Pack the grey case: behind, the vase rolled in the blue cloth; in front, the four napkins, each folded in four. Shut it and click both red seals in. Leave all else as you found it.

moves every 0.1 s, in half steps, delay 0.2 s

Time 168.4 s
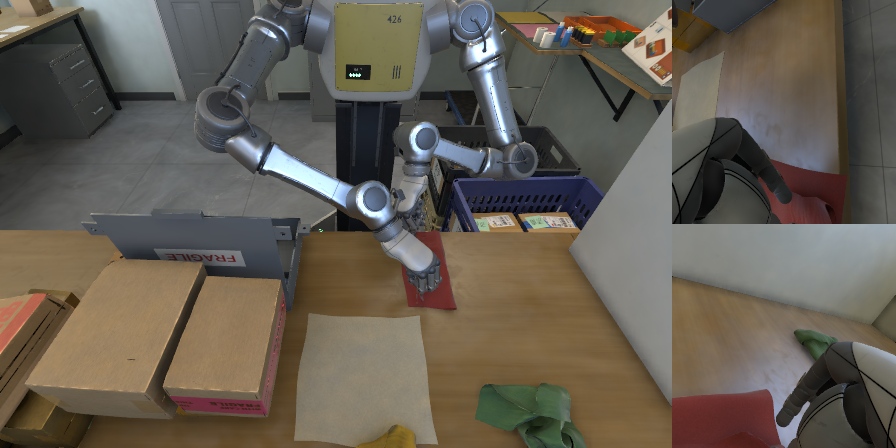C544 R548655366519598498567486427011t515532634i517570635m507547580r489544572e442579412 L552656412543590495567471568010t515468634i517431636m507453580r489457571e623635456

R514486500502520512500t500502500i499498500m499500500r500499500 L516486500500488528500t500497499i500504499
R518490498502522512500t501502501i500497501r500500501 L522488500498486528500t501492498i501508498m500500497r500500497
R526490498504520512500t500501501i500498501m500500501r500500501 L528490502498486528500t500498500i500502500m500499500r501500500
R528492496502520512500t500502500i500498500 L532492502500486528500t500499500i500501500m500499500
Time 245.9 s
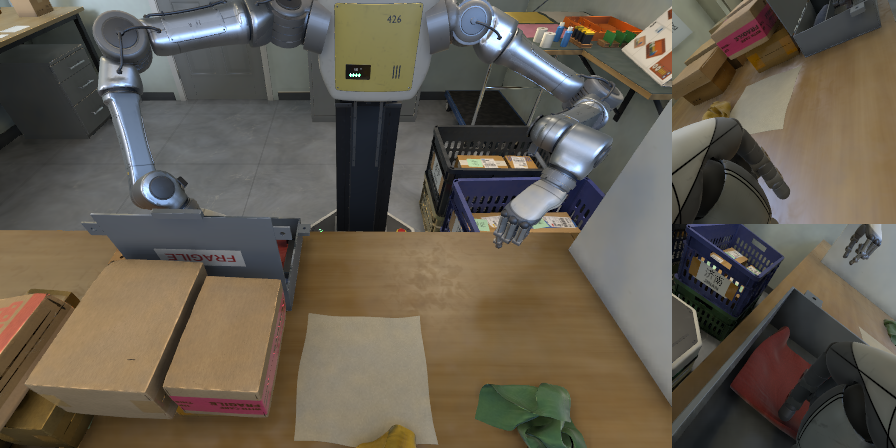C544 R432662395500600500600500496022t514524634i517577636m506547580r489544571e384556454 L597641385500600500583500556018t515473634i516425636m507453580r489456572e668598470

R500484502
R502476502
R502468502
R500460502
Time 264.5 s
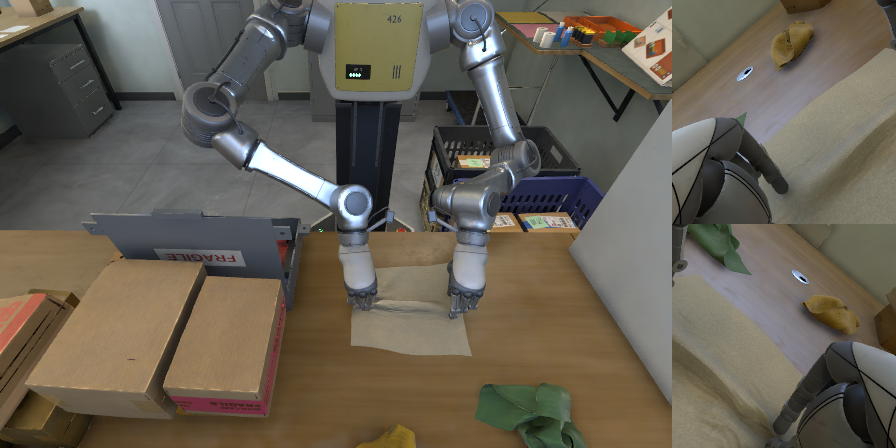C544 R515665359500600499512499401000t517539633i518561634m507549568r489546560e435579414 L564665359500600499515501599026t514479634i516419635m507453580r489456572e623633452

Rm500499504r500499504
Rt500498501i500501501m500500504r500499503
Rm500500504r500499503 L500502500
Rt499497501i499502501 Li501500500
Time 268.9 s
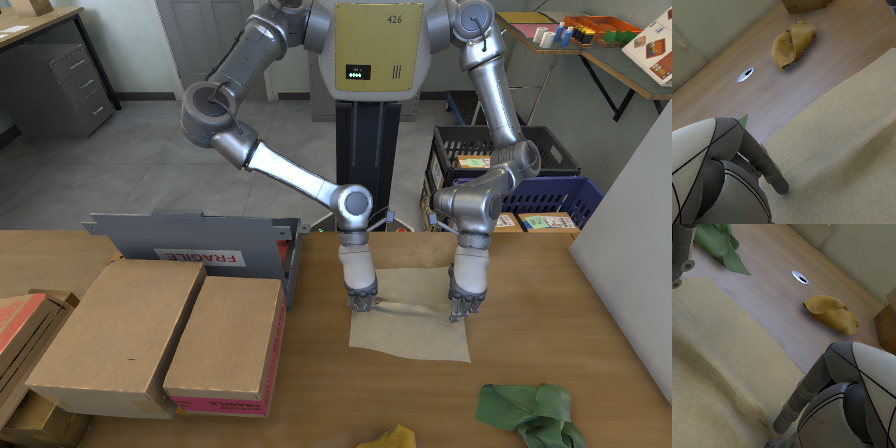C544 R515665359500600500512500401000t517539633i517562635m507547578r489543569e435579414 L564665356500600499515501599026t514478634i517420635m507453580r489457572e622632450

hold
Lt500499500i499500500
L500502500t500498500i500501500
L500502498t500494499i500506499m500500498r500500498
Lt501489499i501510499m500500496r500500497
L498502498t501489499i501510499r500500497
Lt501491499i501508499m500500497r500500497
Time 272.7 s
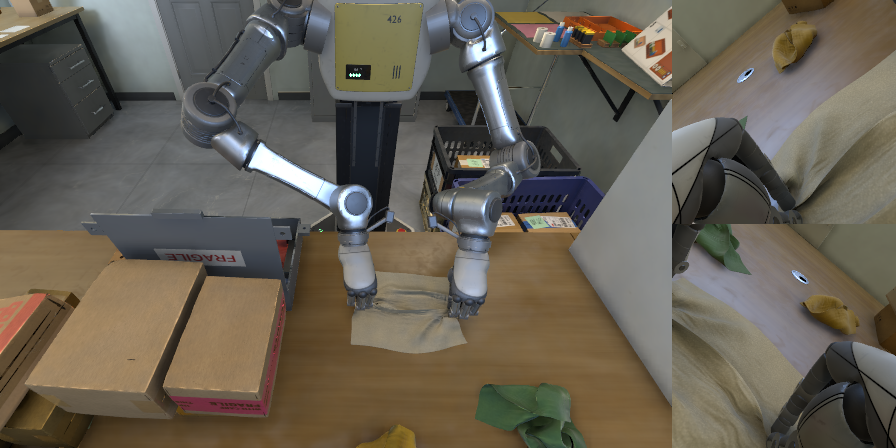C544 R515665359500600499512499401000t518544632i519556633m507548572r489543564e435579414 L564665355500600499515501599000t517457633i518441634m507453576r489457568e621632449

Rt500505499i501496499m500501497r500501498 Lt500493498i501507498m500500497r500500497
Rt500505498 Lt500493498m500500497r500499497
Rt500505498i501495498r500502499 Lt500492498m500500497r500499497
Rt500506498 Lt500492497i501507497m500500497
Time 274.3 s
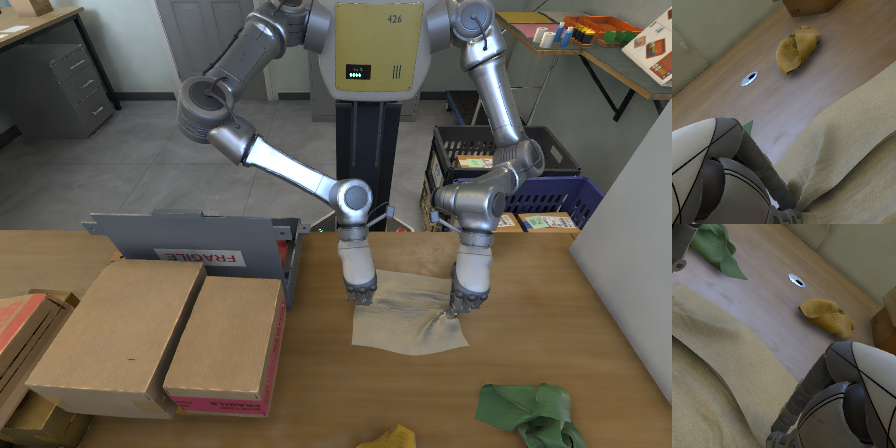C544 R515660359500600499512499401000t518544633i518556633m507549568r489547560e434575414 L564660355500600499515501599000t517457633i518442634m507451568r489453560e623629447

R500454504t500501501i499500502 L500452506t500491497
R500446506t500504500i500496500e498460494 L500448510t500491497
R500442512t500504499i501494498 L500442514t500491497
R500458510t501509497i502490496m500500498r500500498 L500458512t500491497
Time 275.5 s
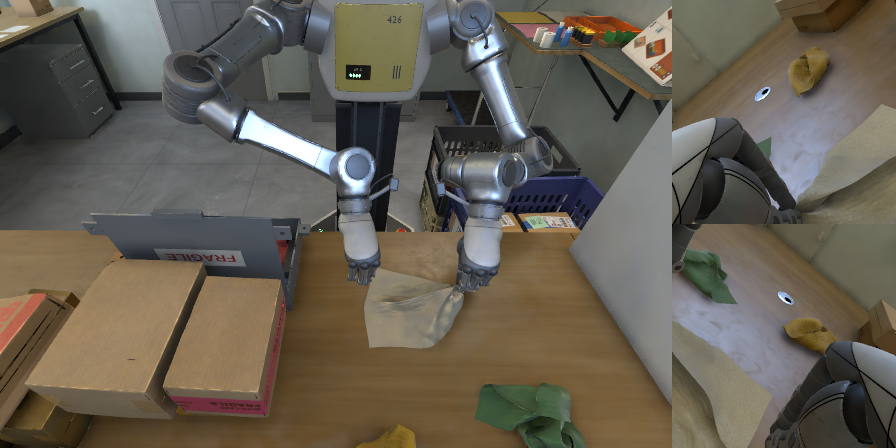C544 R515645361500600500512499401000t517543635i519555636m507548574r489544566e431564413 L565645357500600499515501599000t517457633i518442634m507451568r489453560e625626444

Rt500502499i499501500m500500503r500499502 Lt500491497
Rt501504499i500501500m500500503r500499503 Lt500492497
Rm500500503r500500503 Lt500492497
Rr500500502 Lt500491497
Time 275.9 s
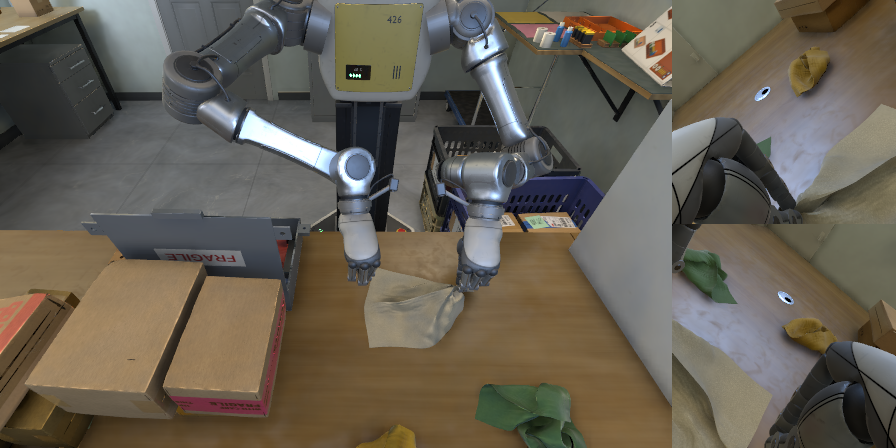C544 R515645361500600500512500401000t517542635i518555635m507547577r489544568e431564413 L565645357500600499515501599000t517457633i518442634m507451568r489453560e625626444

Rt501504499 Lt500491497
Rm500500501 Lt500491497
Rr500500501 Lt500491497
Lt500491497
R498498502t501503499i500501500 Lt500491497
Lt500491497
Lt500492497
Rt501504499 Lt500492497
Lt500491497
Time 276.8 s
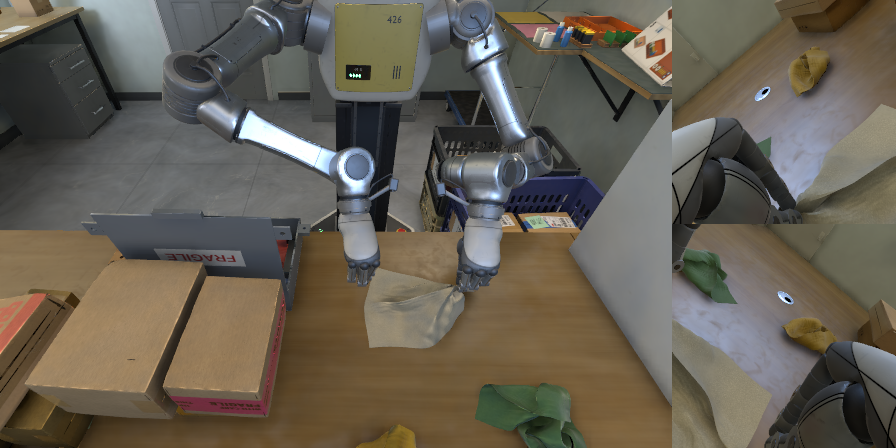C544 R515645361500600500512500401000t517542635i519554635m507547578r489544570e431564413 L565645357500600499515501599000t517457633i518442634m507451568r489453560e625626444

Lt500491497
Lt500491497
Lt500491497
Rt501503499 Lt500491497
Ri500502500 Lt500491497
Lt500492497
Rr500500499 Lt500492497
Rt501504499i500501500 Lt500491497
Rm500500499 Lt500491497
Lt500491497
Lt500491497
Ri500502500 Lt500491497
Lt500491497
Lt500492497
Lt500492497
Rt501503498 Lt500491497
Lt500491497
Rt501504499i500501500 Lt500491497
Rt501506498i500500499m500500499r500500498 Lt500491497
R500500502m500500497r500501497 Lt500491497
R502502502t501505499 Lt500491497
R506504502500502500500t501504499i500501500r500500499 Lt500492497
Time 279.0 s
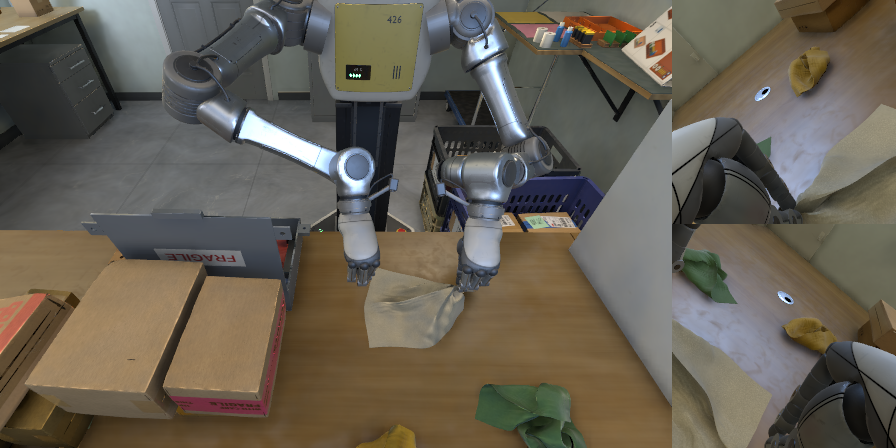C544 R515645361500600500512500401000t517542634i519554635m507547577r489544568e431564413 L565645357500600499515501599000t517457633i518442634m507451568r489453560e625626444

R508508502500504500500t500501499i499505501m500500501r500499501 Lt500492497
R510512502500506500500t500499499i499507501m500500504r500499504 Lt500491497
R512514502498506500500t499494499i499512501m500500505r500499504 Lt500491497
R512516500498506500500t499497500i499508501r500500503 Lt500491497
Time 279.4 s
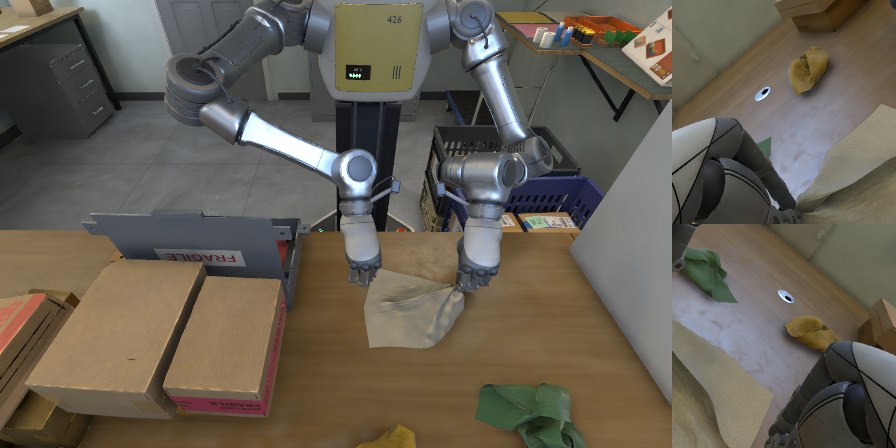C544 R516647361500600500510500400000t517541634i519555635m507547576r489544568e433566412 L565645357500600499515501599000t517457633i518442634m507451568r489453560e625626444

R510516502500506500500t499496501i499507500 Lt500491497
R510516502500506500500t499497501i499504500 Lt500491497
R510518502500506500500t499495500i499506499 Lt500491497
R508518502500506500500t500498500i500502499 Lt500492497
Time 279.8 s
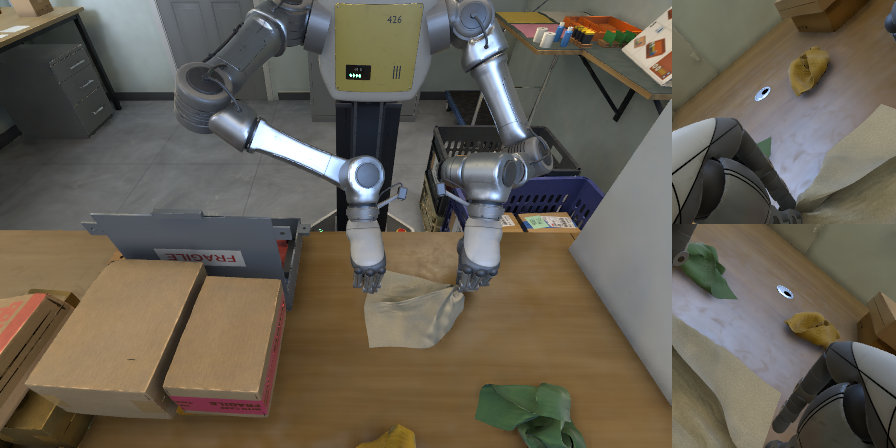C544 R519650361500600500505500400004t516536634i518564636m507547580r489543571e437570412 L565645357500600499515501599000t517457633i518442634m507451568r489453560e625626444

R506518500t499496500i499505500 Lt500492497
R506518502498502500500t500498500 Lt500491497
R506518502t499496500i499505500e514512498 Lt500491497
R506518502t500498500 Lt500491497
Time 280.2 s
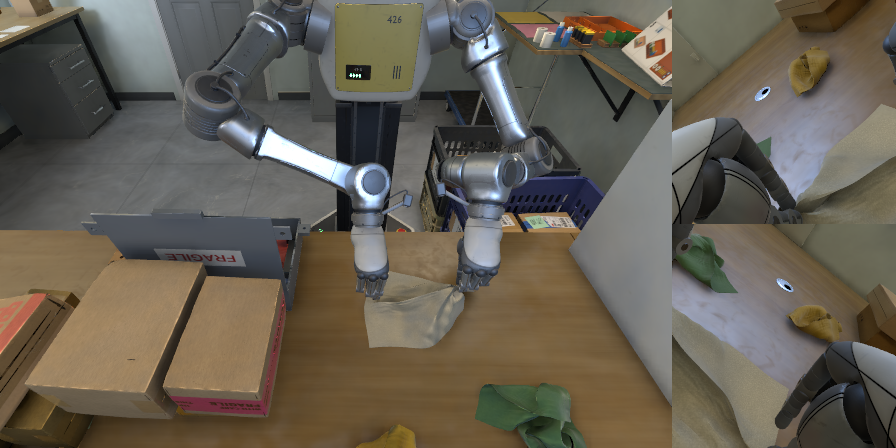C544 R521655360500600500502500400010t515532634i517569636m507547580r489544571e440574411 L565645357500600499515501599000t517457633i518442634m507451568r489453560e625626444

R506518500t500497500i500503500 Lt500491497
R504520502i500503500 Lt500491497
R504516502 Lt500491497
R502514502t500499500i500502500 Lt500492497
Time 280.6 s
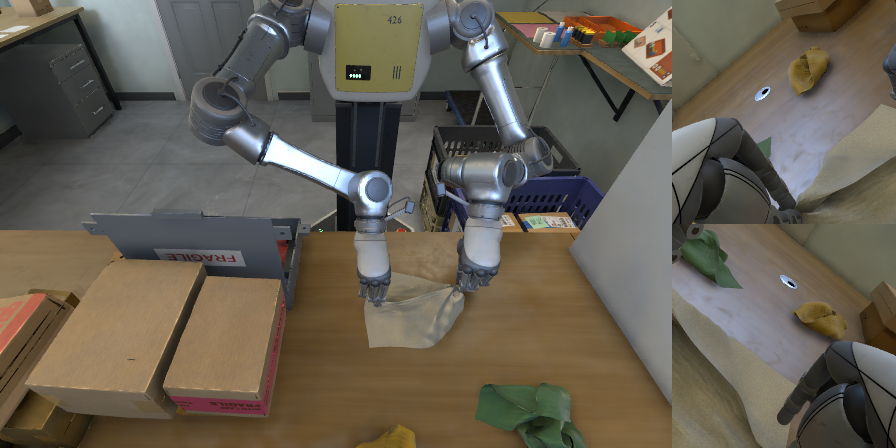C544 R522659360500600499501499400016t515529634i516573636m507547580r489544571e442577411 L565645357500600499515501599000t517457633i518442634m507451568r489453560e625626444

R500510502t500499500 Lt500492497
R500506502 Lt500491497
Lt500491497
Lt500491497
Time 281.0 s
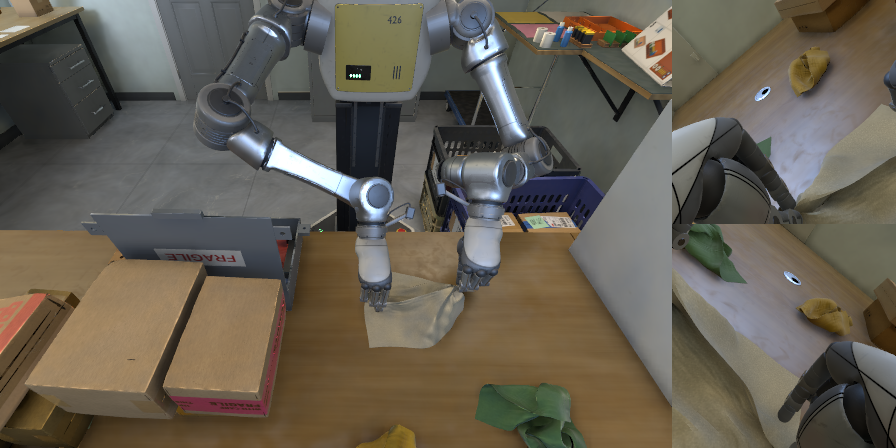C544 R522662360500600499501499400018t515527634i517576636m507547580r489544571e442579412 L565645357500600499515501599000t517457633i518442634m507451568r489453560e625626444

Lt500491497
Lt500491497
Lt500491497
R498500502 Lt500492497
R498504502 Lt500492497
R500506502 Lt500491497
R500506502 Lt500491497
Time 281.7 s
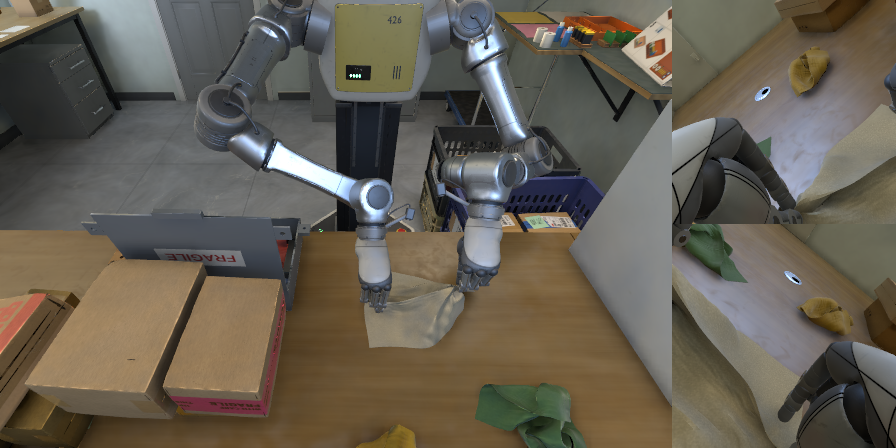C544 R522663360500600499501499400018t515527634i517576636m507547580r489544571e442580412 L565645357500600499515501599000t517457633i518442634m507451568r489453560e625626444

R500508502 Lt500491497
R498508502 Lt500491497
R498506502 Lt500491497
Lt500491497
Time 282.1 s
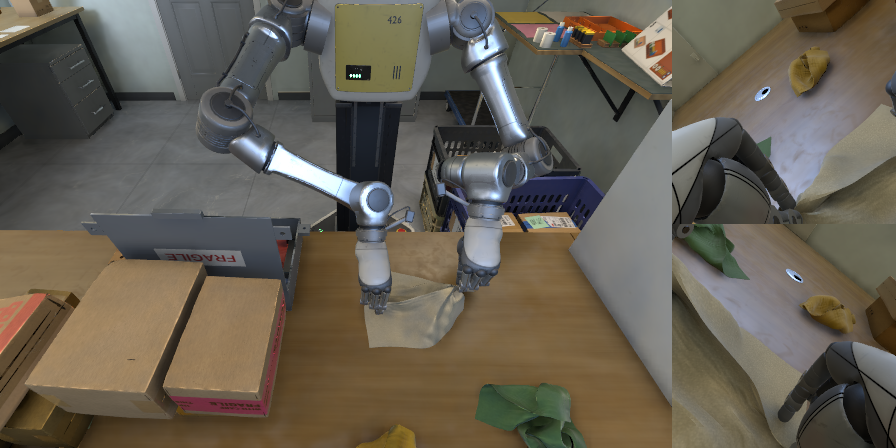C544 R523665360500600499501499400018t515527634i517576636m507547580r489544571e443581412 L565645357500600499515501599000t517457633i518442634m507451568r489453560e625626444

Ri500499500 Lt500492497
Lt500492497
R498504502i499498500 Lt500491497
Lt500491497
Rt500498500i500500499 Lt500491497
Ri500501499 Lt500491497
Rt500497501 Lt500491497
Ri500502500 Lt500491497
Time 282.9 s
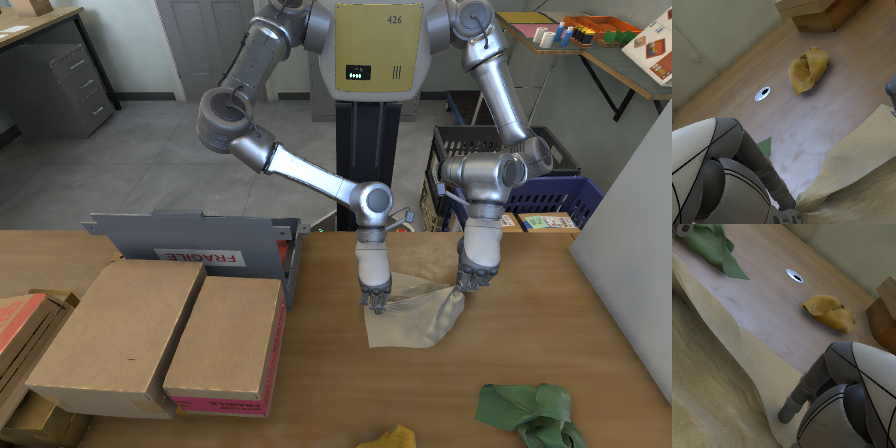C544 R523665360500600499501499400018t515527634i516574635m507547580r489544571e443581412 L565645357500600499515501599000t517457633i518442634m507451568r489453560e625626444

Rt499494501i500504501 Lt500492497
Rt499493501 Lt500492497
Rt499493500i500502500 Lt500491497
Rt499493501 Lt500491497
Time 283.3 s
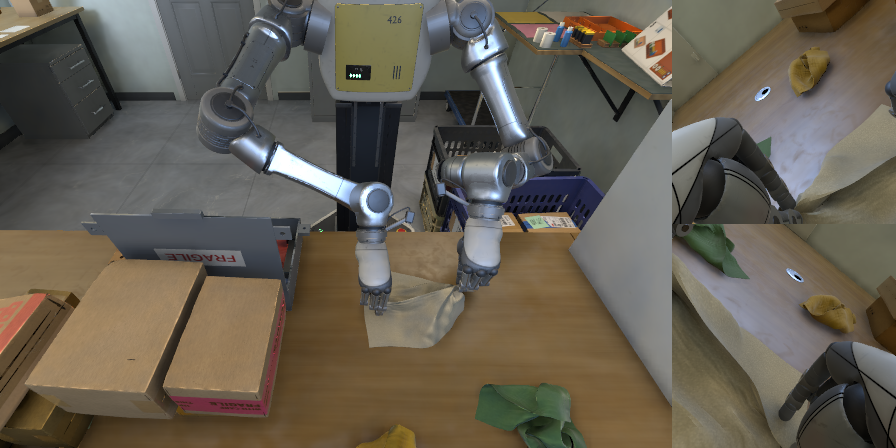C544 R523665360500600499501499400022t514525634i516578636m507547580r489544571e443581412 L565645357500600499515501599000t517457633i518442634m507451568r489453560e625626444

Rt499494500 Lt500491497
Lt500491497
Rt499493500i500503500 Lt500491497
Rt499493500 Lt500491497
Rt499492500i500503500 Lt500492497
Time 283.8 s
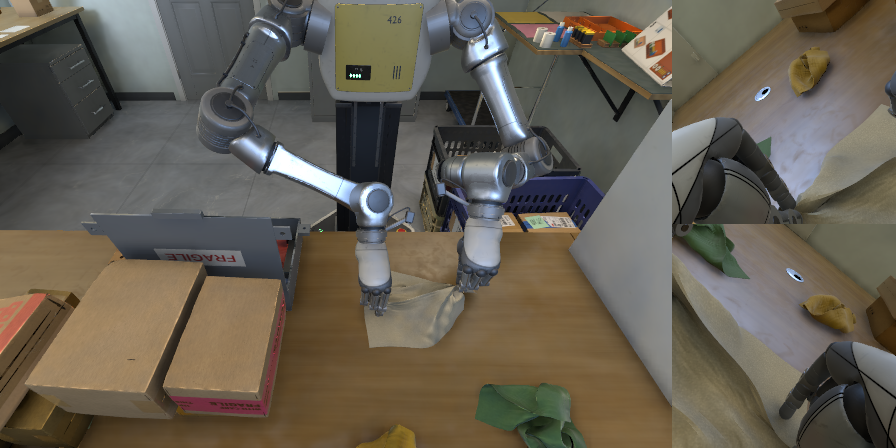C544 R523665360500600499501499400027t514521634i516580635m507547580r489544571e443581412 L565645357500600499515501599000t517457633i518442634m507451568r489453560e625626444

Rt499493500i500503500 Lt500492497
Rt499493500i500503500 Lt500491497
Rt499493500i500504500 Lt500491497
Lt500491497
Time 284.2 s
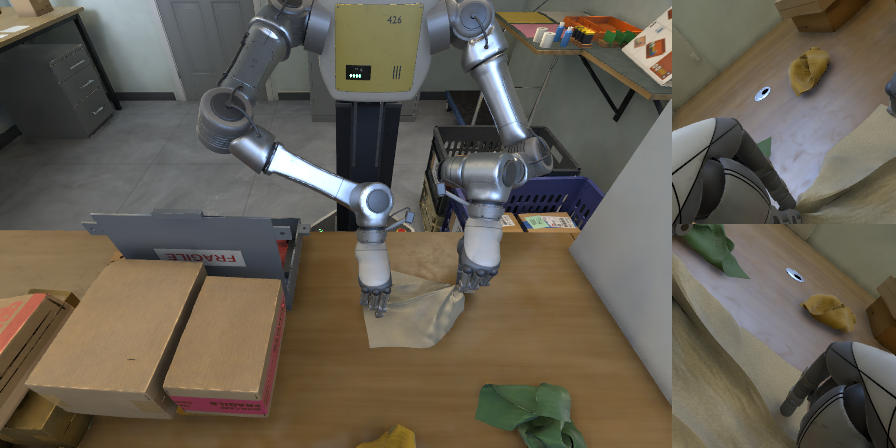C544 R523665360500600499501499400034t513515634i516583635m507547580r489544571e443581412 L565645357500600499515501599000t517457633i518442634m507451568r489453560e625626444

Lt500491497
Rt499496500i500503500 Lt500491497
Lt500491497
Rt500498500 Lt500492497
Rt499497500i500499500 Lt500492497
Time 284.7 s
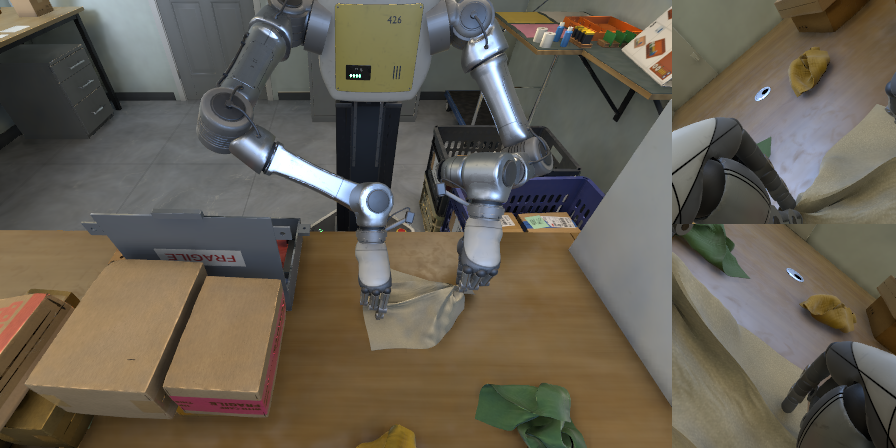C544 R523665360500600499501499400042t512510634i516588635m507547580r489544571e443581412 L565645357500600499515501599000t517457633i518442634m507451568r489453560e625626444

Rt500504500i500495500m500500499r500500499 Lt500491497
Rt500509500i500490500m500500497r500500497 Lt500491497
Rt501513500i501489499m500500496 Lt500491497
Rt501511499r500500497 Lt500491497
Rt500508500m500500497r500500497 Lt500491497
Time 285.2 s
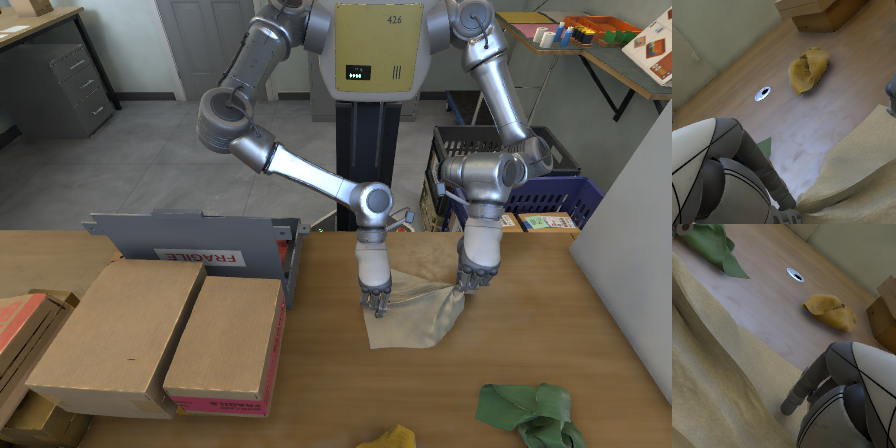C544 R523665360500600499501499400033t513515634i517579635m507547577r489544569e443581412 L565645357500600499515501599000t517457633i518442634m507451568r489453560e625626444

Rt499495500i499511501m500500504r500500503 Lt500491497
Rt499492500i499512501 Lt500492497
Rt498491500 Lt500492497
Rt499493500i500504500 Lt500491497
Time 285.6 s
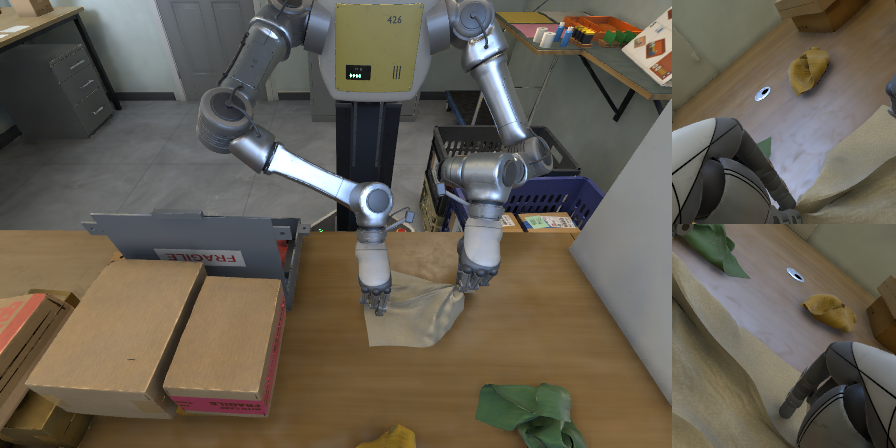C544 R523665360500600499501499400033t513517634i516585635m507547579r489543570e443581412 L565645357500600499515501599000t517457633i518442634m507451568r489453560e625626444

Rt499495500i500503500 Lt500491497
Lt500491497
Rt500497501i500502500 Lt500491497
Lt500491497
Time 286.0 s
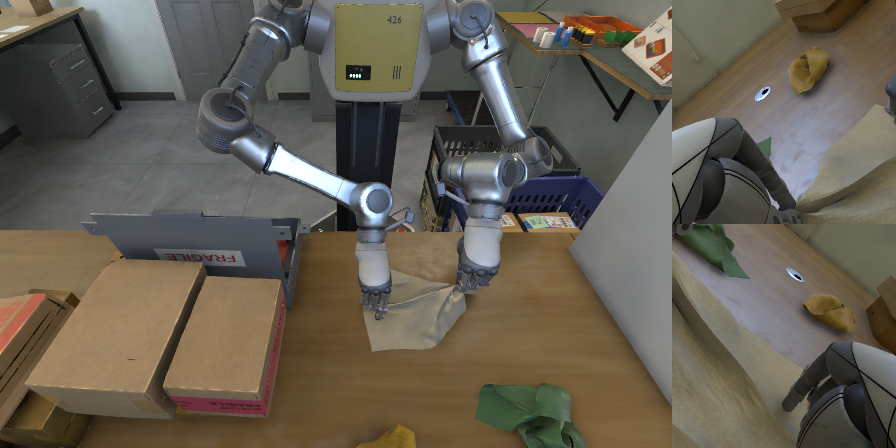C544 R523665360500600499501499400042t512511634i516590635m507547580r489544571e443581412 L565645357500600499515501599000t517457633i518442634m507451568r489453560e625626444

Rt500499501i500500501 Lt500491497
Ri500499500 Lt500492497
Lt500492497
Rt500499500 Lt500491497
Rt500500499 Lt500491497
Lt500491497
Rt500501500 Lt500491497
Lt500491497
Lt500491497
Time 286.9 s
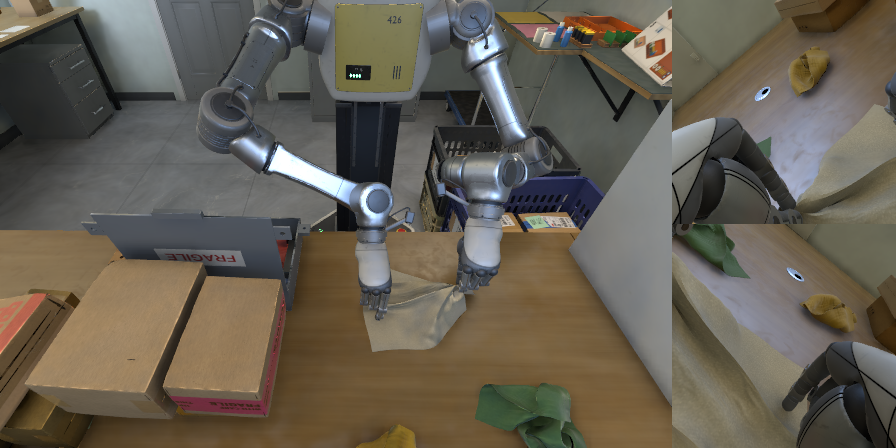C544 R523665360500600499501499400041t512511634i516589635m507547580r489544571e443581412 L565645357500600499515501599000t517457633i518442634m507451568r489453560e625626444

Rt500502500 Lt500492497
Lt500492497
Lt500491497
Rt500502500 Lt500491497
Lt500491497
Rt500503500 Lt500491497
Lt500491497
Lt500491497
Rt501504500 Lt500492497
Lt500492497
Lt500491497
Rt501504500i500499500 Lt500491497
Lt500491497
Rt501504500 Lt500491497
Lt500491497
Rt501504500 Lt500491497
Lt500492497
Lt500492497
Lt500491497
Lt500491497
Lt500491497
Lt500491497
Ri500500501 Lt500491497
Lt500491497
Lt500492497
Rt500501500 Lt500492497
Rt500500499 Lt500491497
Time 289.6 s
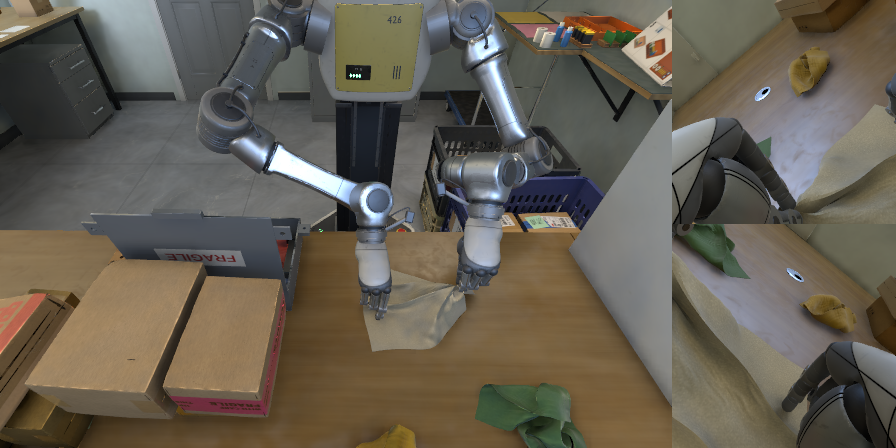C544 R523665360500600499501499400035t513516634i516588636m507547580r489544571e443581412 L565645357500600499515501599000t517457633i518442634m507451568r489453560e625626444

Ri500500499 Lt500491497
Lt500491497
Rt499497501 Lt500491497
Rt500501501i500498500 Lt500491497
Ri500497500 Lt500491497
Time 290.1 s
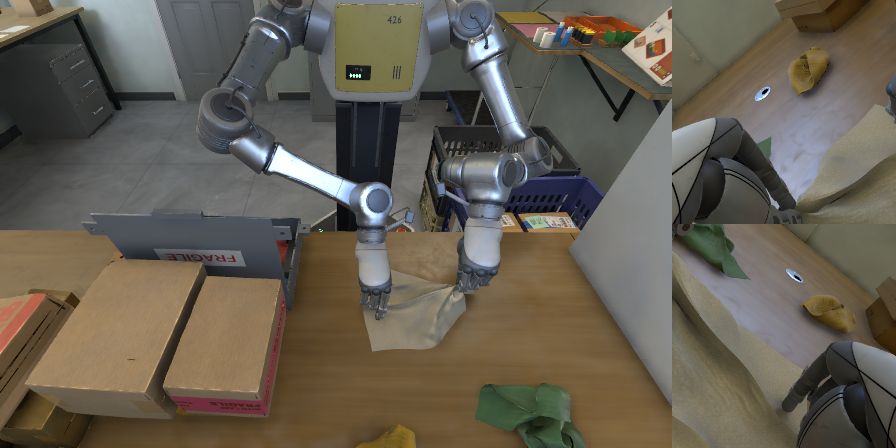C544 R523665360500600499501499400036t513516633i516588635m507547580r489544571e443581412 L565645357500600499515501599000t517457633i518442634m507451568r489453560e625626444

Rt500506500i501493500m500500498r500500499 Lt500492497
Rt500510499i501490499m500500496r500500497 Lt500492497
Rt501512499i501490499 Lt500491497
Rt500511499i500491499m500500497r500500497 Lt500491497
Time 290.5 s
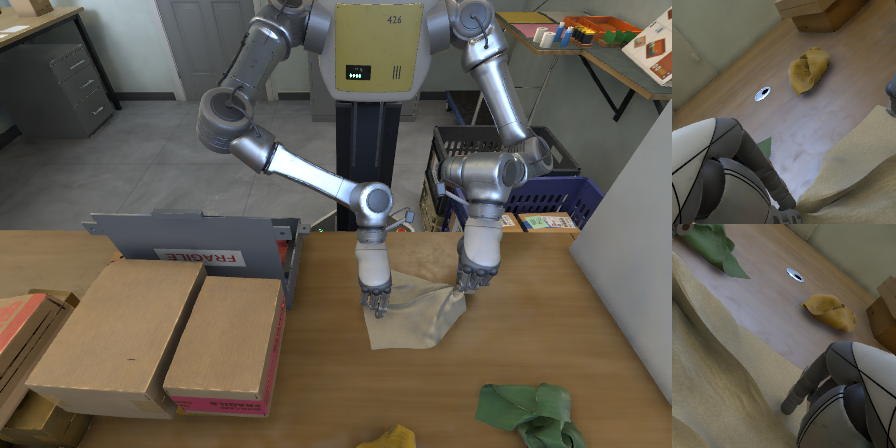C544 R523665360500600499501499400028t514520633i517581635m507547578r489544570e443581412 L565645357500600499515501599000t517457633i518442634m507451568r489453560e625626444

Rt500509499i500493499m500500497r500500497 Lt500491497
Rt500505500i500496500m500500497r500500497 Lt500491497
Rt499502500 Lt500491497
Rt499498501i500502501m500500501r500500501 Lt500491497
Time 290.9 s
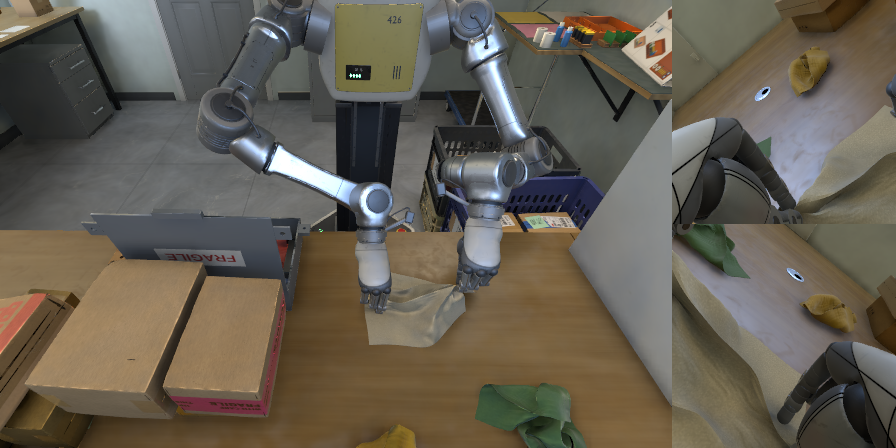C544 R523665360500600499501499400012t515531633i517571634m507547574r489544566e443581412 L565645357500600499515501599000t517457633i518442634m507451568r489453560e625626444

Rt498494501i499506501m500499504r500500505 Lt500492497
Rt499492501i499507501m500498505r500500506 Lt500492497
Rt498492501i499506501m500499504 Lt500491497
Rt499493501i500505500m500500502 Lt500491497
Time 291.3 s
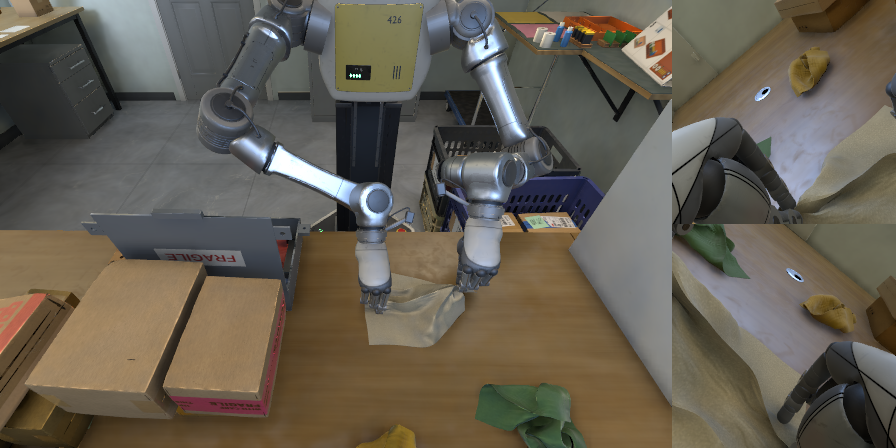C544 R523665360500600499501499400017t515528633i517575635m507546577r489543570e443581412 L565645357500600499515501599000t517457633i518442634m507451568r489453560e625626444

Rt499496501i499502500m500501501 Lt500491497
Ri500501500m499501501 Lt500491497
Rt500503500i500495500 Lt500491497
Rt500508499i501491499m500501498r500500497 Lt500491497
Rt501511498i502488498m500500496 Lt500492497
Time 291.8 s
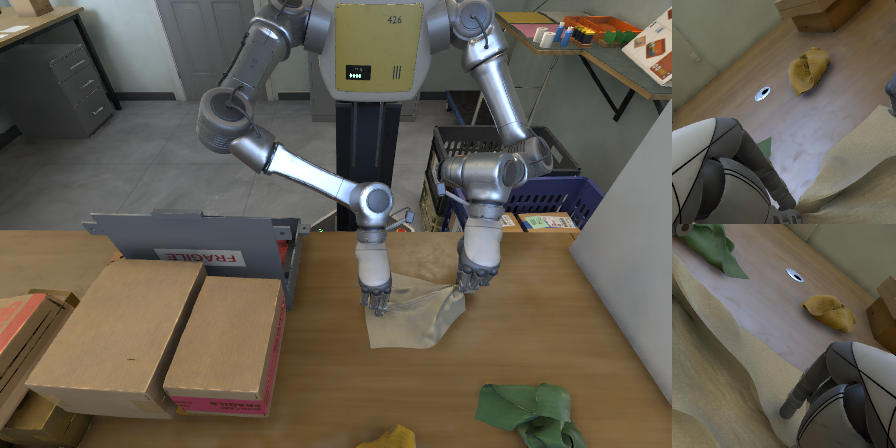C544 R523665360500600499501499400022t514525634i516579635m507546580r489544571e443581412 L565645357500600499515501599000t517457633i518442634m507451568r489453560e625626444

R498504502t501510498i501492498r500500497 Lt500492497
Rt500507499i500494499m500500497r500500497 Lt500491497
Rt499502500i499499500m500500497r500500497 Lt500491497
Rt499499501i499501501m500500497r500500497 Lt500491497
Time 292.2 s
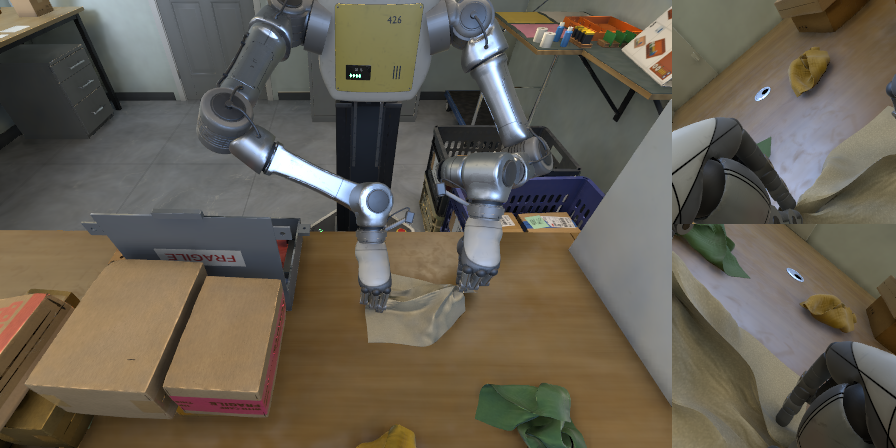C544 R523665360500600499501499400006t516535632i518568633m507546576r489544568e443581412 L565645357500600499515501599000t517457633i518442634m507451568r489453560e625626444

Rm500500497r500501497 Lt500491497
Rt499498501m500501498 Lt500491497
Ri500501501m500501501r500501500 Lt500491497
Rm500500503r500500502 Lt500492497
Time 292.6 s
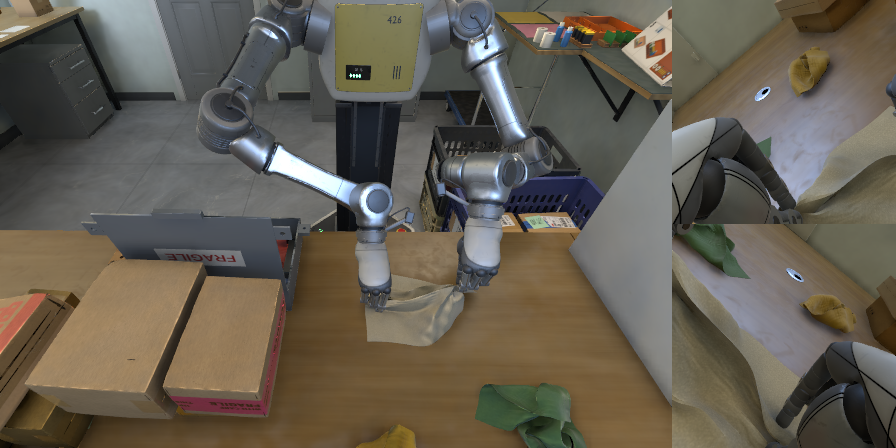C544 R523665360500600499501499400006t516536633i517568634m507547572r489544564e443581412 L565645357500600499515501599000t517457633i518442634m507451568r489453560e625626444

Rt500501500i500499500m500500503r500500503 Lt500492497
R498504502t500506499i501494498m500500501r500500501 Lt500491497
Rt500511497i501489496m500501498r500501498 Lt500491497
Rt500510497i501490497m500500497 Lt500491497
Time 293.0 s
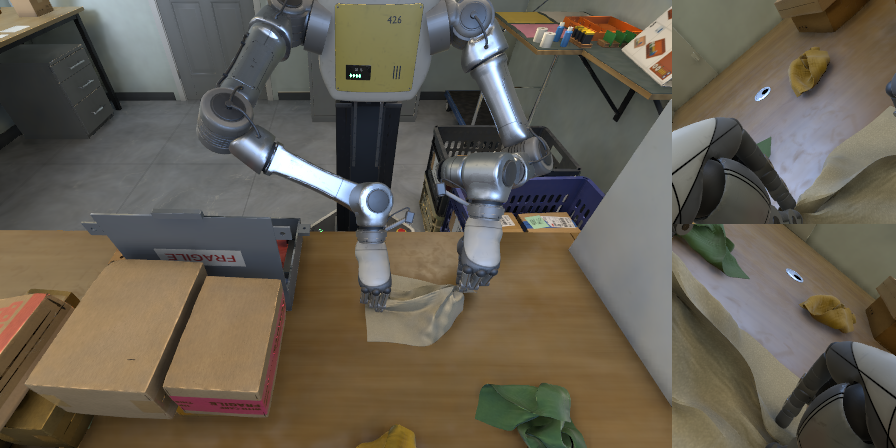C544 R523665360500600499501499400004t516536633i517567634m507547574r489545566e443581412 L565645357500600499515501599000t517457633i518442634m507451568r489453560e625626444

Rt500507498m500500497r500501497 Lt500491497
Rt500505499m500500497r500501497 Lt500491497
Rt500505499i501496499 Lt500491497
Rt500505499i501495499m500501498 Lt500492497
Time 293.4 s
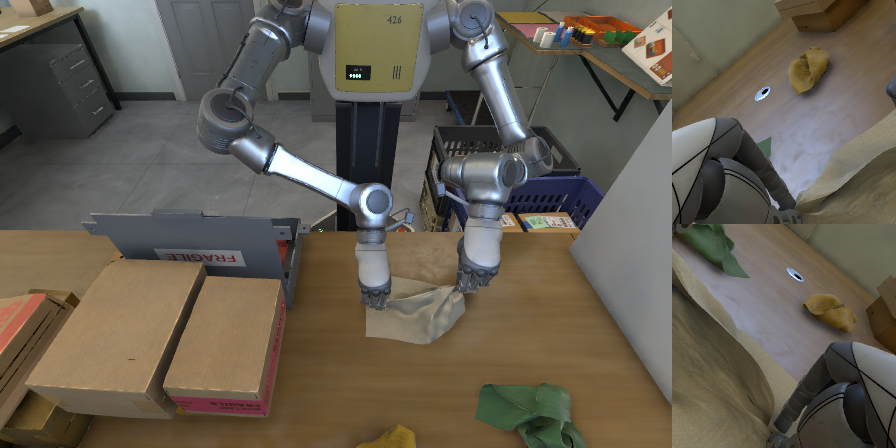C544 R523665360500600499501499400000t518543631i518560632m507547570r489546562e443581412 L565645357500600499515501599000t517457633i518442634m507451568r489453560e625626444

Rt500505499 Lt500492497
Rt500506498i501494498m500501499 Lt500491497
Rt500506498i501493498 Lt500491497
Rt500506498 Lt500491497
Rt500506498 Lt500491497
R498500504t500507498 Lt500491497
R498494504t500507498 Lt500492497
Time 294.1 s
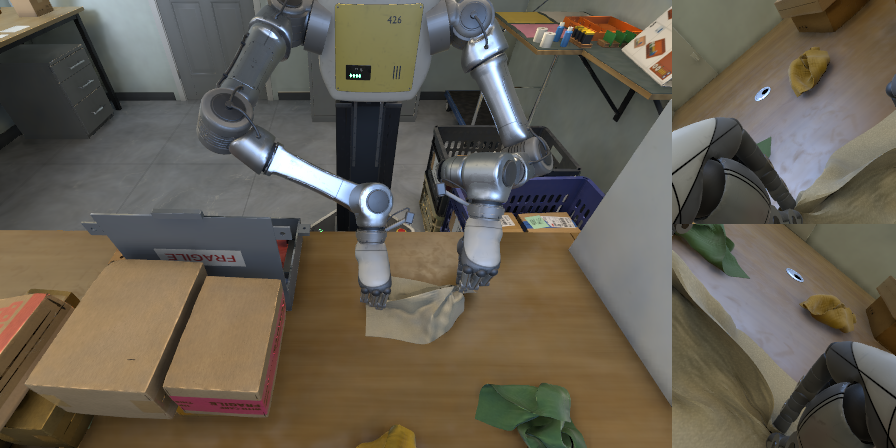C544 R523665360500600499501499400000t518543632i518560633m507549568r489546561e443581412 L565645357500600499515501599000t517457633i518442634m507451568r489453560e625626444

R498490502t500507498e504490496 Lt500492497
R498484500t500507498i501492498 Lt500491497
R498478500t500507498 Lt500491497
R498472502t500508497 Lt500491497
R498470502t500509497i501491497 Lt500491497
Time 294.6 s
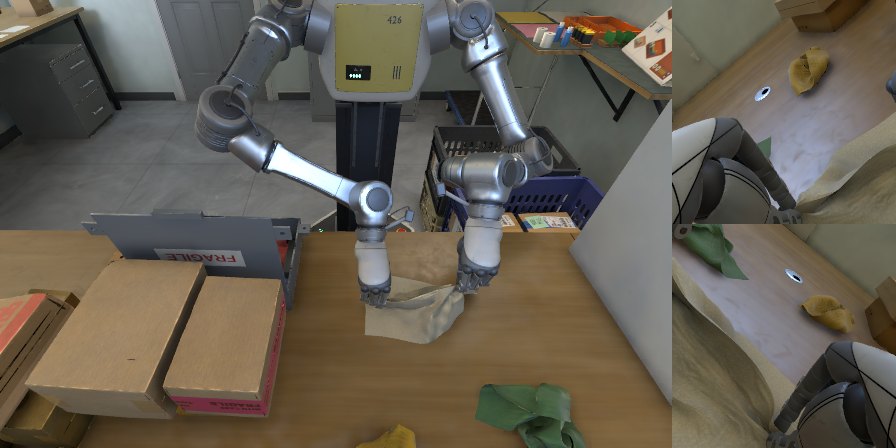C544 R522663360500600499501499400000t518543632i518560634m507549568r489546561e442579412 L565645357500600499515501599000t517457633i518442634m507451568r489453560e625626444

R494468502t500509497 Lt500491497
R490464502t500509497 L498496502t500491497
R488460504t500510497e488470498 L498494502t500492497
R484456504t500510497e486466498 L498492504t500492497
